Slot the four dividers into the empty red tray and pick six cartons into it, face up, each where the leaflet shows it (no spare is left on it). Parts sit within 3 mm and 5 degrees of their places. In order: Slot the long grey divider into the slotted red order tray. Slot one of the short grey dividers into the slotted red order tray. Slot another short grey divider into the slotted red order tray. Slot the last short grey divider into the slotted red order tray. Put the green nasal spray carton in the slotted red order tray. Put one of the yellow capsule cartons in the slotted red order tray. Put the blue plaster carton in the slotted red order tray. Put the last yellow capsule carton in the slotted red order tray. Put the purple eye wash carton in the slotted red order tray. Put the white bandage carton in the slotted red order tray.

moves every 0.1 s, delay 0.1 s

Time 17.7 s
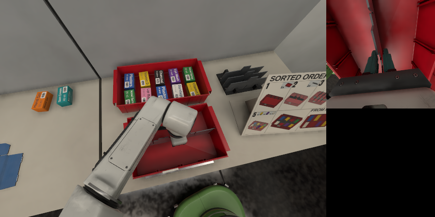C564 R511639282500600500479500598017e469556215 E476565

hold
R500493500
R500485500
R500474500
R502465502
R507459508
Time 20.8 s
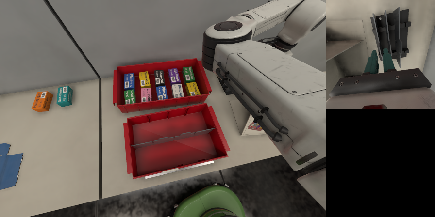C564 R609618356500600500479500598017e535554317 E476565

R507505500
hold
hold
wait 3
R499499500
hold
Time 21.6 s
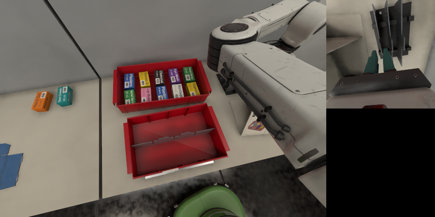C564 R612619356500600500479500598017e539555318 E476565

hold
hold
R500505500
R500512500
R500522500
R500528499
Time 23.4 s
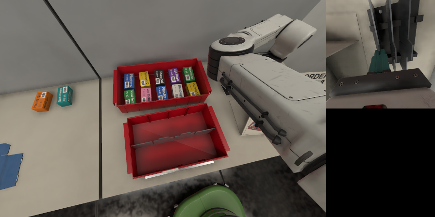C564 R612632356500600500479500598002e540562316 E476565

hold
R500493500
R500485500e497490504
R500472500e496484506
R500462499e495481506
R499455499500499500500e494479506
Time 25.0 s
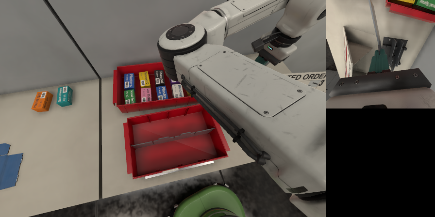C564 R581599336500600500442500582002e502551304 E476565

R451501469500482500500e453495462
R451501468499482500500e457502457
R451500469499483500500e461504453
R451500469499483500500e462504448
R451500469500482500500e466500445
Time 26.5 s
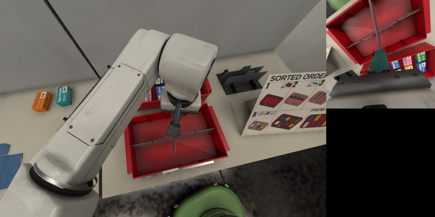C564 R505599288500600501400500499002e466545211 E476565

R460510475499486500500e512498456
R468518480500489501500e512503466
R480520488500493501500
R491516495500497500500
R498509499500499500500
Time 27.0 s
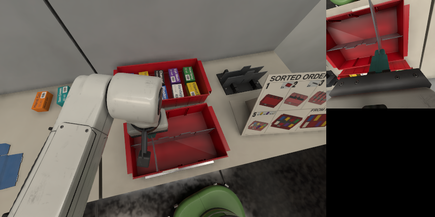C564 R488607277500600500402500479002e471547196 E476565

hold
hold
hold
hold
R501503500
R501508500
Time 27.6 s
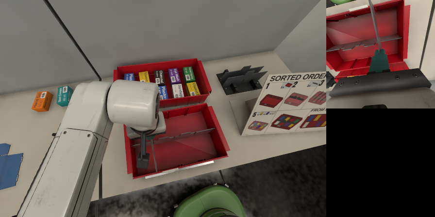C564 R488609277500600500402500479002e472548196 E476565

R500512500
R500514499
R500515499
R500516500
R500519500
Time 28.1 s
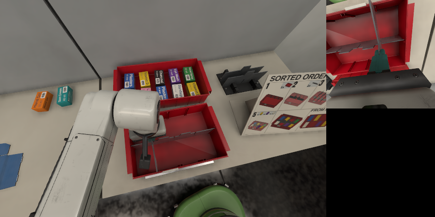C564 R488615277500600500402500479002e473551196 E476565

R500522500
R500525500
R500524500
R501521500
R500517500
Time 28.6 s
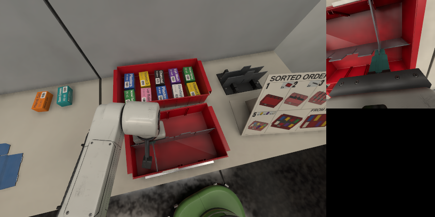C564 R488628277500600500402500479002e475557196 E476565

R500513500
R500509500
R500505499
hold
hold
R500501500500500500515
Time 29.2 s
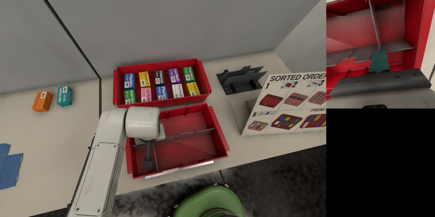C564 R488633277500600500402500479002e476561196 E476565

hold
hold
hold
hold
hold
hold
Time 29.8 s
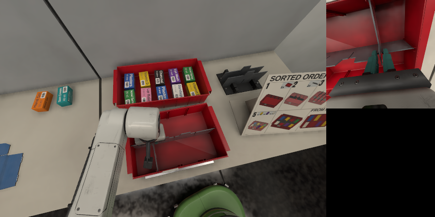C564 R488633277500600500402500479017e476561196 E476565

hold
R500493500
R501486500
R504474503500501500500
R510466507500504500500e489482510
R520467515500508500500
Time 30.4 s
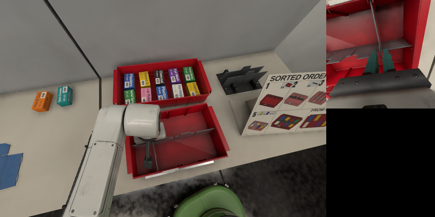C564 R489625278500600500402500480017e474556198 E476565

R530475523500511500500
R538486530500514500500
R542494532500516500500
R544498533500517500500
R544500534500517500500
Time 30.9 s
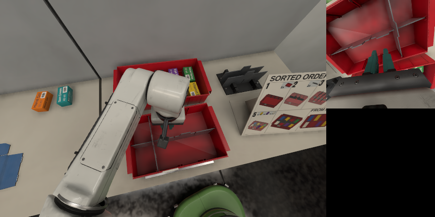C564 R504616290500600500400500500017e468555215 E476565

R544500534500516500500e501505564
R544500534500516500500e505503564
R544500533500517500500
R544500533500517500500
R544500533501516500500
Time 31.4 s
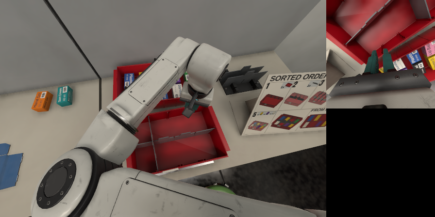C564 R527616308500600500405500530017e470558249 E476565

R544499534501516499500
R543499534500517499500e526498555
R543500534500517500500e529496553
R544500533501516500500e531495549
R544499533501516500500
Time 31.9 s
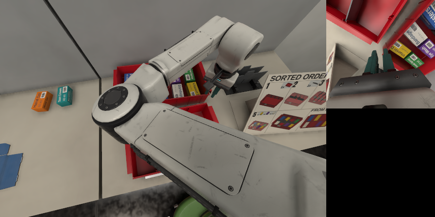C564 R550616326500600499418500557017e482559279 E476565

R543499534501516500500
R544500533500517500500
R544500533500517499500
R545500532501516499500e542492534
R545499531501516500500e543490531
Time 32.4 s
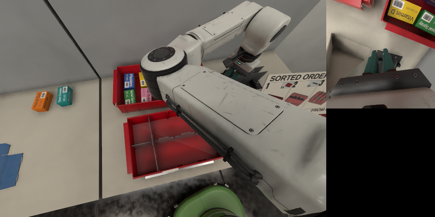C564 R576616345500600499441501581017e507556305 E476565

R546499529501517500500e546491528
R547500527501516500500e548493524
R548500525501516500500e549493521
R545502522501515500500e547496516
R538504519501513499500e542497512
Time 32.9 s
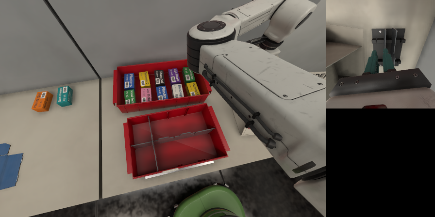C564 R598616358500600499465500594017e527552316 E476565

R526507513501509499500
R514508508501505500500
hold
R501501501
R499500500
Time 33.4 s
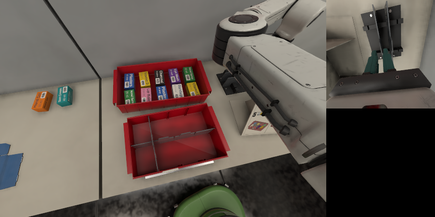C564 R610619364500600500479500598017e542552319 E476565

hold
hold
R500505500
R500512500
R500522500
R500528500
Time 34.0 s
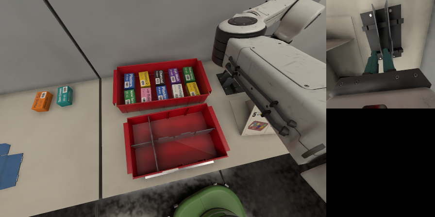C564 R610622365500600500479500598017e542553319 E476565

R500525500
R500516500
R500508500
hold
hold
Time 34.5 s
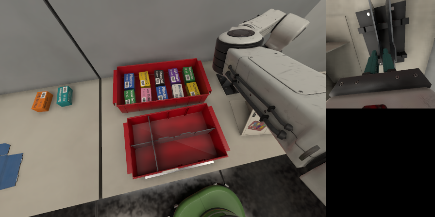C564 R610632365500600500479500598017e544559317 E476565

R500499500500500500483
hold
hold
hold
hold
hold
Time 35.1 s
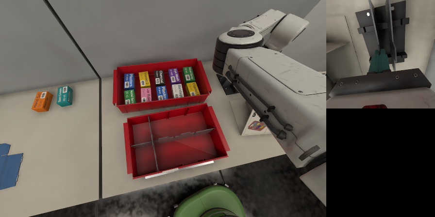C564 R610632365500600500479500598003e544559317 E476565

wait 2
R500493500
R500485500
R500473500e494484505
R500463499e493479506
R499456499499499500500e493477506
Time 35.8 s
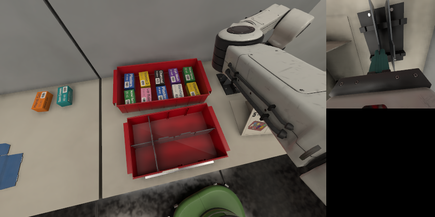C564 R610624365500600501479499598002e542553319 E476565

R497454497499498500500
R489456492500495500500
R481460485500492500500
R471471476499488500500
R464482470499484500500e457497488
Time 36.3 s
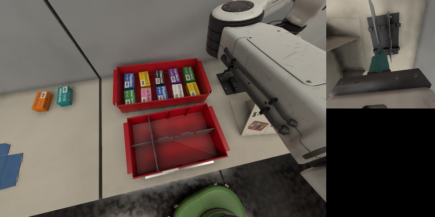C564 R606604361500600501472499596002e534545320 E476565

R459492466499481500500e454503483
R458498465499481500500e453508478
R457501464499481500500e455510475
R457501465499480500500e455508472
R457501464499480500500
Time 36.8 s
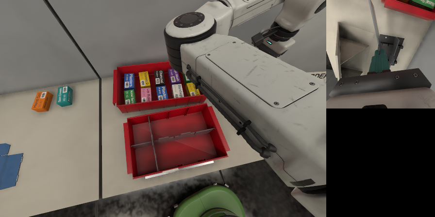C564 R585599344500600501443500582002e510547310 E476565

R457501464499481500500
R457500464499481500500
R457500465499480500500e460498461
R457501465500480501500e459488459
R457500464499480501500e462491455
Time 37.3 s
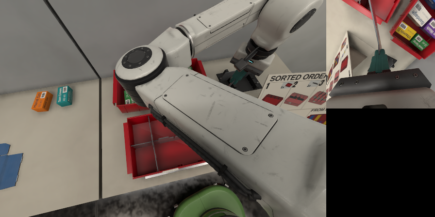C564 R563599326501600500418500557002e488551291 E476565

R458500464499481500500e466500449
R457500465499481500500e469503444
R457500465500481500500e473503439
R458500465500480500500e477501436
R458500465499480500500
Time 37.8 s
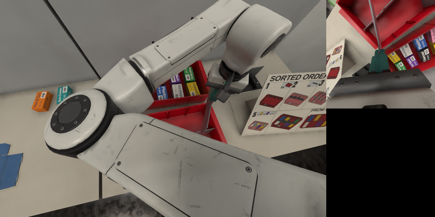C564 R540599307500600500403500526002e471549263 E476565

R457500465499481500500
R458500465500482500500
R460503466500482500500
R465511471499484500500
R472519477499487500500e507504452
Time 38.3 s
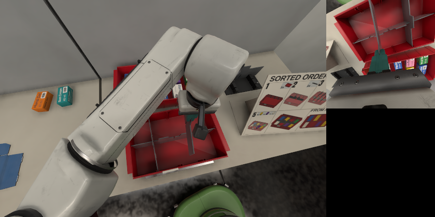C564 R518600289500600501400501491002e465550226 E476565

R483519487500492501500
R493515495
R498508499
hold
R500500500
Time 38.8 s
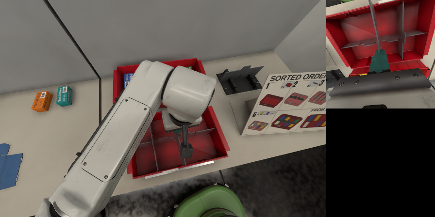C564 R510608282500600500402500478002e468552211 E476565

hold
hold
R501504500
R501509499
R500512499
R500513500
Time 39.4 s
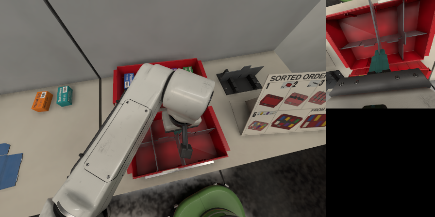C564 R511611282500600500402500479002e469554211 E476565

R500514500
R500516500
R500520500
R500523500
R500524499
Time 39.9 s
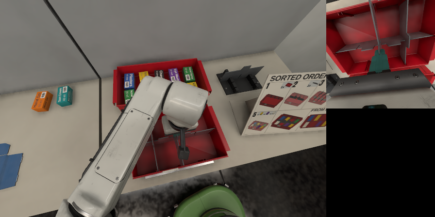C564 R510619282500600500402500479002e470558210 E476565

R500524500
R500521500
R500518500
R501513500
R501509500
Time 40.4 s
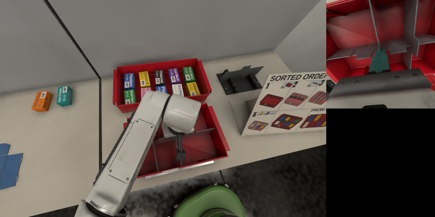C564 R510630282500600500402500479002e473563209 E476565

R500505500
hold
R500501500
hold
hold
R500501500500500500515
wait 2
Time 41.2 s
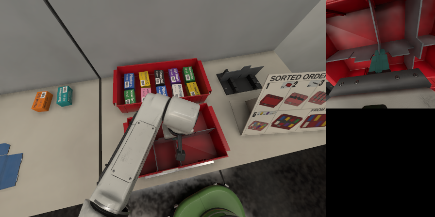C564 R510633282500600500402500479002e474564209 E476565

hold
R500500500
hold
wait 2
R500493500
R501485501
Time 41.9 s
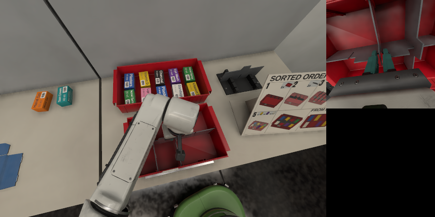C564 R510633282500600500402500479017e474564209 E476565

R504473504500502500500
R510465509500505500500e489485520
R520467520500509500500
R529475530499514500500
R537487537499517500500
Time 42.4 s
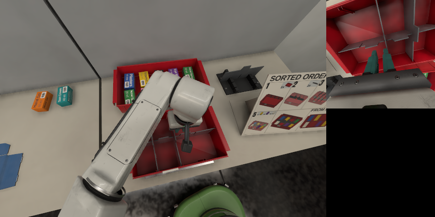C564 R518617290500600500400500491017e469559224 E476565

R540495540500519500500
R541499541501520499500
R540500540500519499500e514500567
R541500540500519500500
R541500541501519500500
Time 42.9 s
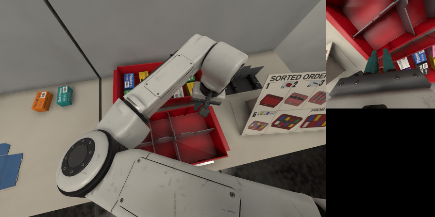C564 R537616309500600499402500522017e472561253 E476565

R541500541501519500500
R540500541501520500500
R540500541501520500500
R540499541501519500500e534491548
R540499541500519500500e536490545
